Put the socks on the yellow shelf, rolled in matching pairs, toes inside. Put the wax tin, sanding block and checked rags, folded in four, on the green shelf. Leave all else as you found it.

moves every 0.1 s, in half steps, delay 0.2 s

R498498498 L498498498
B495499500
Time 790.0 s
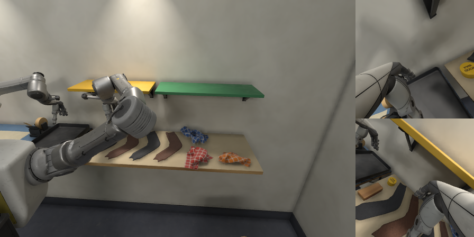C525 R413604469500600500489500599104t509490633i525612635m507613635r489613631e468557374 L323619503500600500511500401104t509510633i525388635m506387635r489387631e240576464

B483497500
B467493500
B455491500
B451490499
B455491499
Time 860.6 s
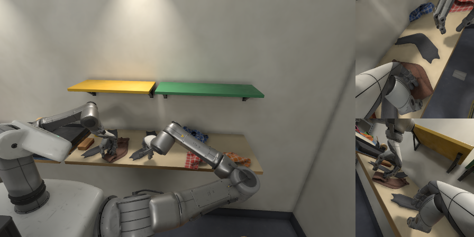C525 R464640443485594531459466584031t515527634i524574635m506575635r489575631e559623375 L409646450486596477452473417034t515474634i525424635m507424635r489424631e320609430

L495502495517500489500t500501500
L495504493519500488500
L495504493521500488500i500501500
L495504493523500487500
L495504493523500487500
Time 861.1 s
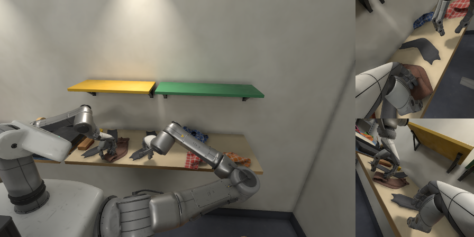C525 R464640443485594531459466584031t515527634i524574635m506575635r489575631e560623375 L409648450496600493450492414038t514476634i525422635m507422635r489421631e313611427

L495506493521500486500
L495506493521500488500
L495506493519500488500
L497502493517500489500
L497502495514500493500
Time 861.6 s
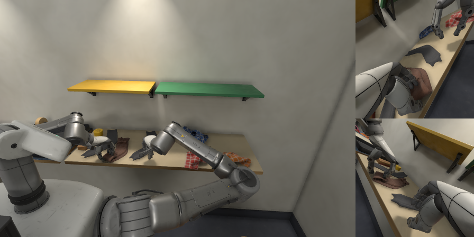C525 R464640443485594531459466584031t515527634i524574635m506575635r489575631e559623375 L409649449507599513450515415037t514476634i525423635m507422635r489421631e305615423

L497502495509500494500
L499502496505500497500
L498500498
hold
hold
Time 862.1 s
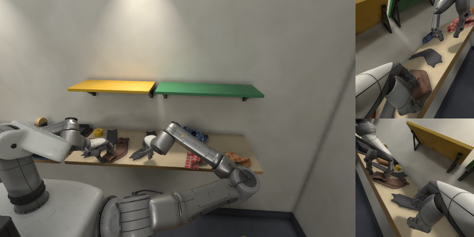C525 R464640443485594531459466584031t515527634i524574635m506575635r489575631e559623375 L408650449512597520451523416037t514476634i525423635m507422635r489421631e303617421

L500500500505500497500t500498500i500503500m500503500r500503500
L502500502507500495500t501494500i500506500m500506500r500506500
L501500504507500495500t501491500i500510500m500509500r500509500
L501500504507500495500t500497500i500502500m499500500r500506500
L502500502509500496500t501484496i499509498m500504499r500506500
L502500500509500496500t503472489i498516494m500508497r500505500
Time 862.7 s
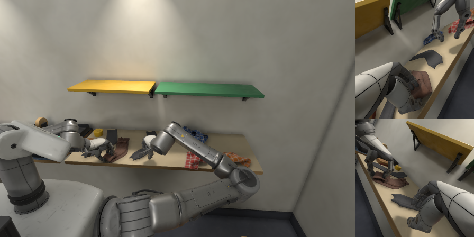C525 R464640443485594531459466584031t515527634i524574635m506575635r489575631e559623375 L409650450514596524452528417024t515470634i525430635m507429635r489428631e302619421

L502500502509500496500t504467486i498520493m500512496
L502500502507500495500t502477490r500503500
L500500500505500497500t501481491r500503500
Lt501483493i499513496m500505499r500503500
Lt500486494i499512496r500503500
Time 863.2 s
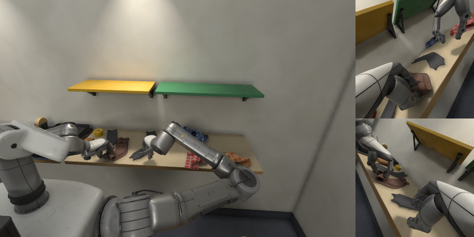C525 R464640443485594531459466584031t515527634i524574635m506575635r489575631e559623375 L410650451518593531453536419002t518454630i524436633m506435633r489434631e301621420

L498498500t500490497i499510497m500504500
Lt499494499i499508498r500503500
L498496500498500502500t500487496i499511497m499505499
L500492500493500503500t502476489i498518494m499509497r500502500
L502488500489500506500t502475487i497519492m499510496r500502500
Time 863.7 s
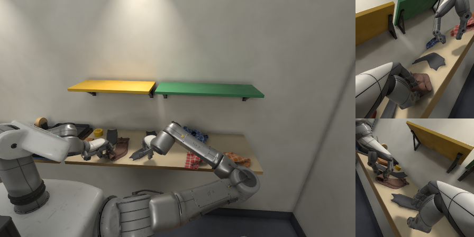C525 R464640443485594531459466584031t515527634i524574635m506575635r489575631e559623375 L410650451518593531453536419002t518455631i524437635m506436634r489439631e301620420

L502484500484500509500t503474487m500510496r500502500
L502482500481500510500t503474487i497520492m500510496r500502500
L502482502481500510500t503474487
L502484502481500510500t503473486r500501500
L501484504481500510500t503472486i498521491m500510496r500502500
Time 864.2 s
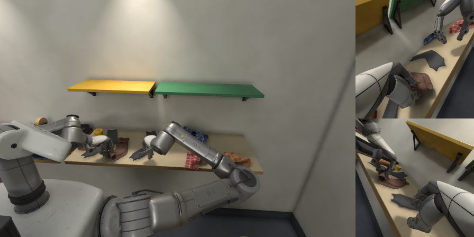C525 R464640443485594531459466584031t515527634i524574635m506575635r489575631e559623375 L410646451510598517451520415001t518455632i524438635m506438634r489442631e305614423

L503484507481498512500t503472486
L506484509481498512500t503472486
L506486509481498512500t503471485i496521491m499511495r500501500
L506488511479496512500t503471485
L508490512479496510500t503471485r500501500
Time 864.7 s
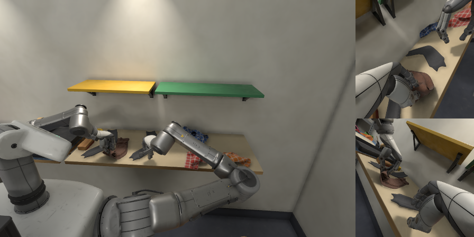C525 R464640443485594531459466584031t515527634i524574635m506575635r489575631e559623375 L411643453500600499451499413000t518455632i527439635m506438635r489444631e313609427

L507494514481496510500t503471485i492518492m500511495r500501500
L507498516481496510500t503471485
L508500518479496512500t503471485r500501500
L508502518479496512500t503471485i493520491
L510502519481496510500t503471485
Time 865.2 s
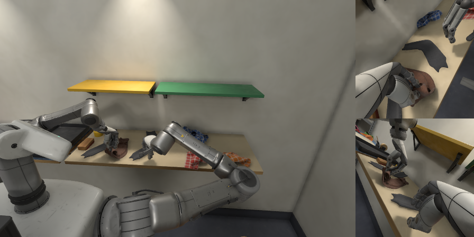C525 R464640443485594531459466584031t515527634i524574635m506575635r489575631e559623375 L413642457490597480456477413000t518454632i527440635m506440635r489445631e323606431

L508502518482494508500t503471485
L507504516484494507500t503470485i501523490
L505508513487496505500t503470485
L504512511489496506500t503470485
L502514509491496506500t503470485i492520491m500511495r500501500
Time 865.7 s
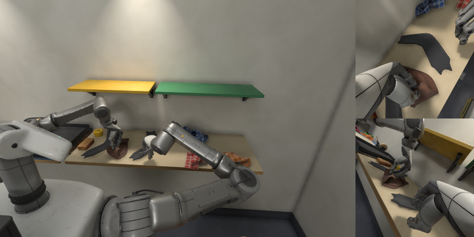C525 R464640443485594531459466584031t515527634i524574635m506575635r489575631e559623375 L415643461484592463462460417000t518454632i529440635m506440635r489445631e332605434

L502512509493496505500t504469484i490518492
L501508504496498501500t504469484
L500504502498500500500t504469484i491519491m499512495r500501500
Lt504469484i500524489
Lt504469484
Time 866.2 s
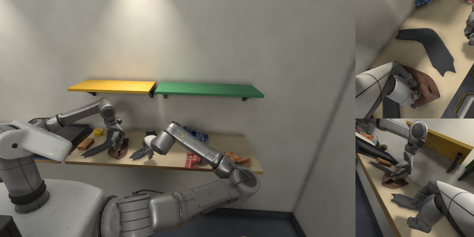C525 R464640443485594531459466584031t515527634i524574635m506575635r489575631e560623375 L416646463482588457465453419000t518455633i520438636m506441635r489446631e336607435

Lt504469484
Lt504469484
L498498500504500499500t503475488i499519492m500507496r500497501
L500498500511500494500t500495497i501505497m500496499r500488501
L502500502518500492500t497514501i502490499m500487500r500483501
L502500502518500492500t497519501i502487499m500486500r500482500
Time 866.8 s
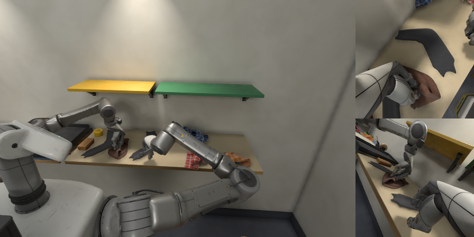C525 R464640443485594531459466584031t515527634i524574635m506575635r489575631e559623375 L416646463483590460464457417000t518455633i523438636m507440635r489443632e335607435

L502500502518500494500t496521502i501486500m500486501e486512497
L502500502516500493500t498511501i501493500m500494500r500494499
L501500504516498491500t499503500i500499500
L501500504516498493500t500499500m500501500
L501498504516500493500t500498500
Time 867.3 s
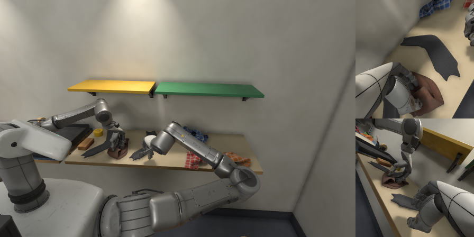C525 R464640443485594531459466584031t515527634i524574635m506575635r489575631e560623374 L417647465489596475462473411034t514475634i525424635m506425635r489425631e330608434

L501498504516500493500
L501498504514498493500
L501500504513496495500
L503500507513496495500
L501500506513498495500
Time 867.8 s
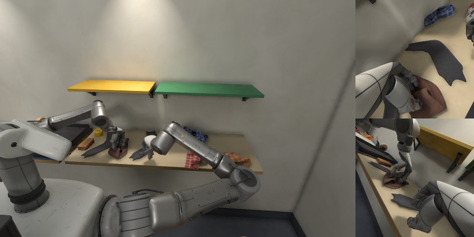C525 R464640443485594531459466584031t515527634i524574635m506575635r489575631e560623374 L418647468495599489463488408032t515473634i525425635m506425635r489425631e327609433

L499498504509498496500
L500498500
hold
hold
L496490497502500498500t500501500i500499500m500499500r500499500
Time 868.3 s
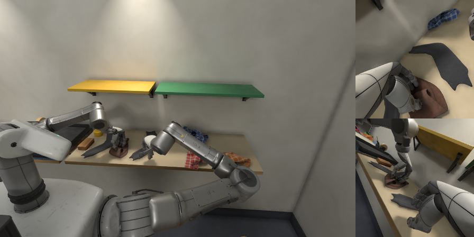C525 R464640443485594531459466584031t515527634i524574635m506575635r489575631e560623374 L419647469498600495464494407032t515474634i525425635m506425635r489425631e326609433

L496480497504498499500t499504500i500496500m500496500r500495500
L496472497504498499500t499508500i500492500m500492500r500492500
L496470497505498497500
L495474497507498497500
L493480494507498497500
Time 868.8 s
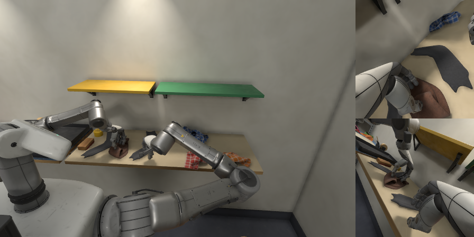C525 R464640443485594531459466584031t515527634i524574635m506575635r489575631e560623374 L419642469499600498465498406045t514480634i525419635m506419635r489418631e325607432

L490488488504498499500
L486494479504498499500
L483496472504496499500
L480496471504496499500
L483496474502498498500
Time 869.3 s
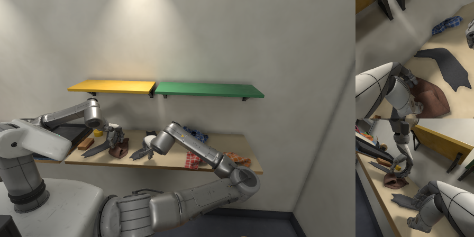C525 R464640443485594531459466584031t515527634i524574635m506575635r489575631e560623374 L416640465501600503468503405048t513481634i525417635m506417635r489417631e322605431

L486498479502498498500
L492498488
L497498495
hold
L498498498
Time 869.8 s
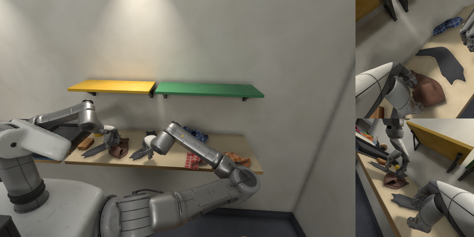C525 R464640443485594531459466584031t515527634i524574635m506575635r489575631e560623374 L414639461502600505469505405048t513481634i525417635m506417635r489417631e319604430

Lt500501500i500499500m500499500r500499500
L501502494507504497500
L504506491511510496500
L505510485516514493500r500499500
L504512482518516492500
L503512486516514493500
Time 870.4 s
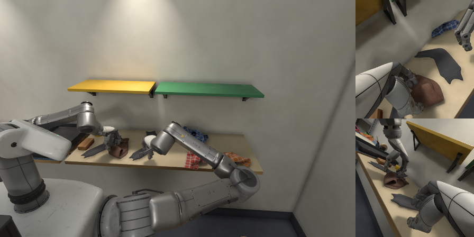C525 R464640443485594531459466584031t515527634i524574635m506575635r489575631e560623374 L415641460505599512463513408049t513482634i525416635m506416635r489416631e316606429

L502514488511510494500
L501518494
L500520498
L500520498
L498520498498500502500
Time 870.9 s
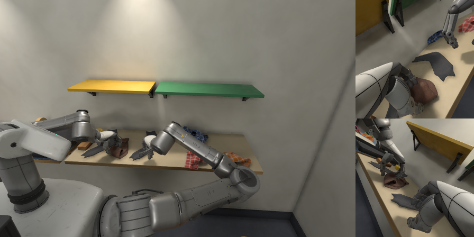C525 R464640443485594531459466584031t515527634i524574635m506575635r489575631e560623374 L416645459510597520458522412050t513482634i525416635m506416635r489416631e313610427

L498518498
L498514500
hold
hold
L500500498
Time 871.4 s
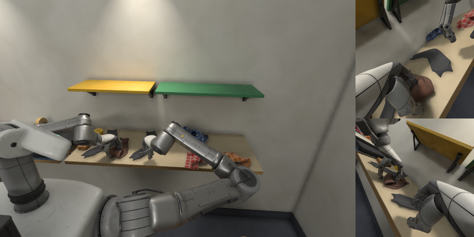C525 R464640443485594531459466584031t515527634i524574635m506575635r489575631e560623374 L416649459509598519457521412050t513482634i525416635m506416635r489416631e313612427

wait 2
Lt500499500m500501500
L500500500502500498500t501496500i500504500m500504500r500504500
L500500502505500497500t501493500i500507500m500508500r500507500
L501500504507500497500t502490500i500510500m500510500r500510500
L501500504507500497500t502489500i500511500m500511500r500511500
L502500502507500495500t500495499i500503499m500502499r500506500
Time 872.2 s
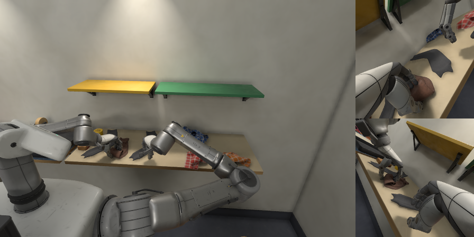C525 R464640443485594531459466584031t515527634i524574635m506575635r489575631e560623374 L416650459510597521458524413037t514476634i525423635m506423636r489422631e313613427

L500500502507500495500t502481495i499510497m500506498r500506500
L499500504509500496500t503469488i498517494m500510496r500506500
L501500504509500498500t503467487i498519495m500512497r500505500
L502500502507500497500t502478490
L502498502505500495500t501479491i498515495m499508498r500502500
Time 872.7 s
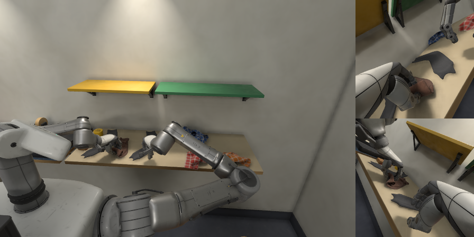C525 R464640443485594531459466584031t515527634i524574635m506575635r489575631e560623374 L417650461513595527458530414008t518457630i524434633m507432634r489432631e312615427

Lt501481492i498515495r500503500
L500500500502500498500t501485494i499512496m500507498r500504500
Lt500490497i499510498m500506499r500504500
Lt499494499i500507499m500504499
Lt499498500i500505499m500503499r500502500
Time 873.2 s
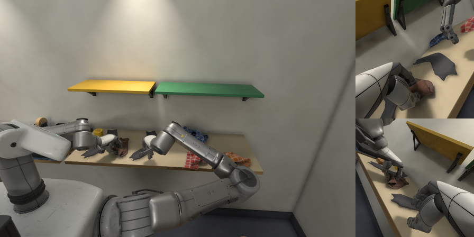C525 R464640443485594531459466584031t515527634i524574635m506575635r489575631e560623374 L418650462515594531459534416007t518457631i524434634m506434634r489436631e312616426

Lt499499500i500504499m500503499r500502500
Lt499499500i500503499m500503500
Lt499500500i500502500m500502500
Lt499501500i500501500
Lr500501500
hold
L498498498t500500501
L497498493500500502500t500500501i499500500
L499498487498498502500
L502496482498496502500r500502499
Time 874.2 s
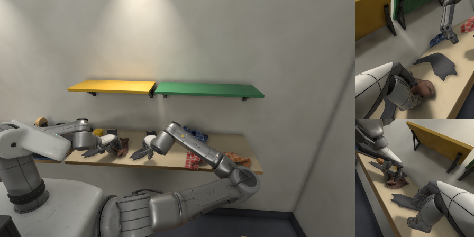C525 R464640443485594531459466584031t515527634i524574635m506575635r489575631e560623374 L418650461515594531459534415013t516464634i525435635m506435635r489439632e312616427

L503496478498496502500i500501500m500501500
L501496476496496501500
L500496473496496501500r500501500e513504505
L501494474496494501500
L501494474495494503500
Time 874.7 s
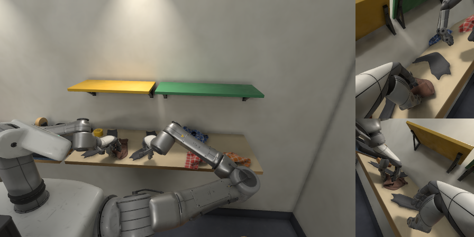C525 R464640443485594531459466584031t515527634i524574635m506575635r489575631e560623374 L418649456513595528462531413013t516465634i524435635m506436635r489440631e315615428

L503492474495494503500
L503494476493494503500
L500494480493494503500
L500492482493494503500
L501492486493492503500
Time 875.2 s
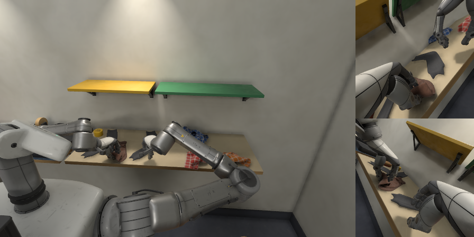C525 R464640443485594531459466584031t515527634i524574635m506575635r489575631e559623375 L419648450509597524466525409013t516465634i524435635m506436635r489441631e320613430

L502492492491492502500
L500490500489492504500
L499488504487492505500
L501484506485490505500
L500484508481490504500
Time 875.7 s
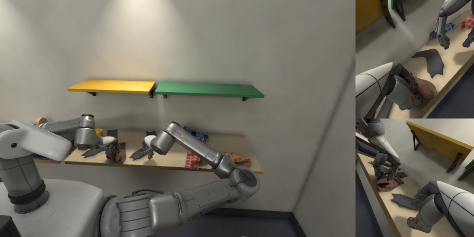C525 R464640443485594531459466584031t515527634i524574635m506575635r489575631e559623375 L419646448505598517471517406013t516465635i524435635m506436635r489441631e323611432

L500482510478490506500
L499484512478488506500
L499486512478488506500
L499490512479488504500e518482504
L501494515479488502500e512480502
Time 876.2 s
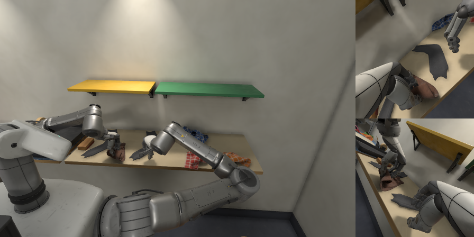C525 R464640443485594531459466584031t515527634i524574635m506575635r489575631e559623375 L419642450500600498481498402013t516465635i524435635m506436635r489441631e329608433

L498498518479488502500e514488503
L498498520479488502500e516490503
L497502522479488502500e512490502
L499502522481488502500e514486503
L499502522482488500500e516494503
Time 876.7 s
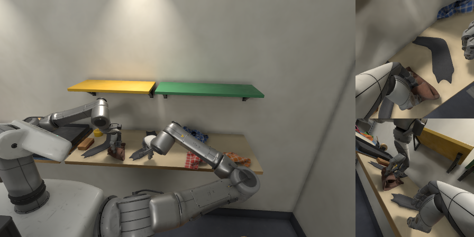C525 R464640443485594531459466584031t515527634i524574635m506575635r489575631e559623375 L419642455498597476493476403013t516465635i524435635m506436635r489441631e333603434

L498504520484488499500e514502503
L496506518486490499500
L497508514488494499500
L498512512488494499500
L498514510490494500500
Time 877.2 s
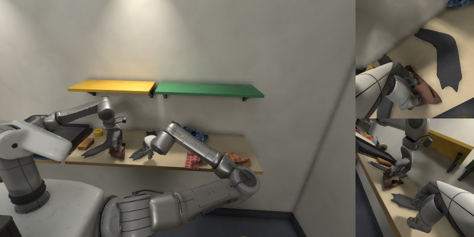C525 R464640443485594531459466584031t515527634i524574635m506575635r489575631e559623375 L420643460501592461502461408013t516465635i524435635m506436635r489441631e336603435

L498510508494496501500
hold
hold
L498498498500500498500
hold
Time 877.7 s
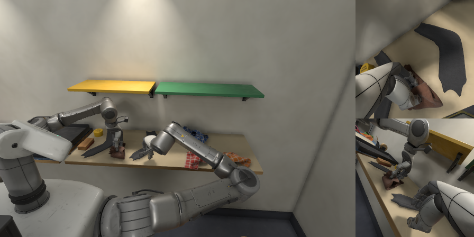C525 R464640443485594531459466584031t515527634i524574635m506575635r489575631e559623375 L420646462502590457505456410013t516465635i524435635m506436635r489441631e338604436

hold
hold
L498498502508500502500t500500499i501500500m500499500r500499500
L495496505514500501500t499504500i501496500m500495500r500492500
L494494507518500500500t499508500i500491500m500490500r500488500
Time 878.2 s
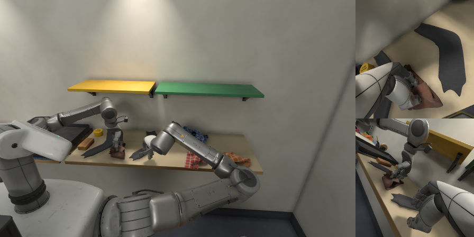C525 R464640443485594531459466584031t515527634i524574635m506575635r489575631e559623375 L420646462502591458505458409013t516465634i525435635m506436635r489441631e337604435

L494496507518500500500t499508500i500490500m500490500r500491499
L496498507516500501500t499506500m500493500r500489500
L498498508516500501500i500497500r500493500
L498498508516500501500
L496498507516500501500
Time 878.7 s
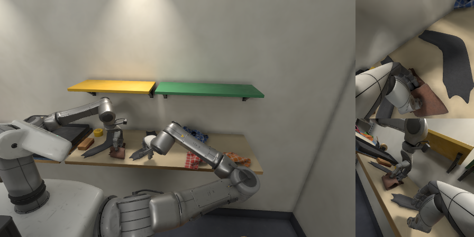C525 R464640443485594531459466584031t515527634i524574635m506575635r489575631e559623375 L419645465501596473505473404033t515474634i525424635m507425635r489425631e335602435

L496498507515500499500
L498498510515500499500
L498498510514500501500
L498500510514500501500
L498500510514500501500
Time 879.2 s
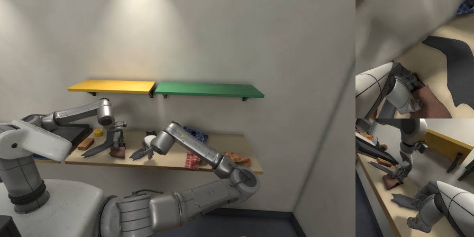C525 R464640443485594531459466584031t515527634i524574635m506575635r489575631e559623375 L419645468501599486505486401034t514474634i525424635m507424635r489424631e334600434

L496500509512500501500
L497500504508500500500
L498500500
hold
hold
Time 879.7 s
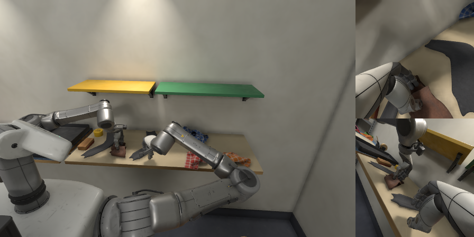C525 R464640443485594531459466584031t515527634i524574635m506575635r489575631e559623375 L419646471500600495505495400034t514474634i525424635m507424635r489424631e333600434

hold
L498490498504500501500t500501500i500498500m500498500r500498500
L499482496506500499500t499505500i500495500m500495500r500495500
L499474496510500500500t499508500i500492500m500492500r500492500
L497470495512500501500i500493500m500493500r500493500
L499470494512500501500
L500476492512500501500
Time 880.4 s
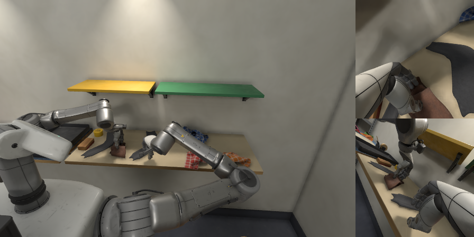C525 R464640443485594531459466584031t515527634i524574635m506575635r489575631e559623375 L419642471500600500505500400045t514480634i525418635m507418635r489418631e333596434

L498484489510500500500t500501500
L497488485508500500500
L499492477508500500500
L500494471510500502500
L501496465508500502500
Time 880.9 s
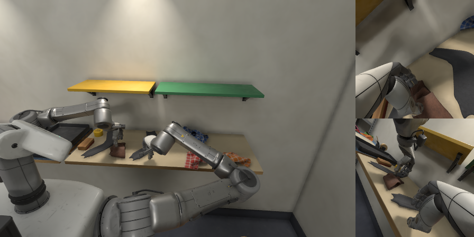C525 R464640443485594531459466584031t515527634i524574635m506575635r489575631e559623375 L419637469500600510505510401051t513483634i525416635m507416635r489415631e333593433

L499496465508500500500
L498496471506500499500
L499496477504500501500
hold
hold
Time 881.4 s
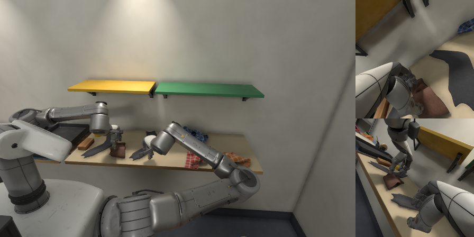C525 R464640443485594531459466584031t515527634i524574635m506575635r489575631e559623375 L419637461500599517505517402051t513483634i525416635m507416635r489415631e334591433

hold
hold
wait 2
L496504497500502500500t500502500i500498500m500498500r500498500
L495510495t499505500i500495500m500494500r500495500
L495516495502504500500t499507500i500493500m500493500r500493500
